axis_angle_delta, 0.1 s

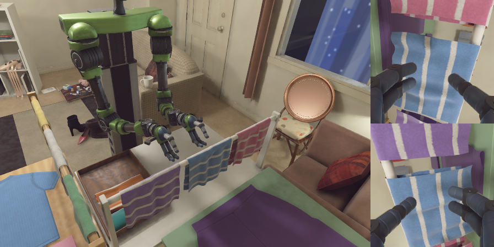R 713 -105 298, 97 -1 -25, -25 6 -97, 43, tips 0 -31 145, 12 29 147, -12 29 147. L 713 60 299, 97 0 -25, 25 3 97, 43, tips 0 31 145, 12 -29 147, -12 -29 147. Base. Camera 1305 -536 1004, -63 50 -59, 60 80 5

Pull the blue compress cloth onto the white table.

right position: 3.2 0.7 3.1; rotation: -0.45 -0.88 0.11 4.5; gripper: 3.7; thumb: 0.0 0.4 -0.1; index: 0.0 -0.3 -0.1; middle: 0.0 -0.4 -0.1
left position: 3.2 0.4 3.1; rotation: 0.25 -0.96 -0.13 3.9; gripper: 4.1; thumb: 0.0 0.0 0.0; index: 0.0 0.1 0.0; middle: 0.0 0.0 0.0
base: 0.0 0.0 0.0
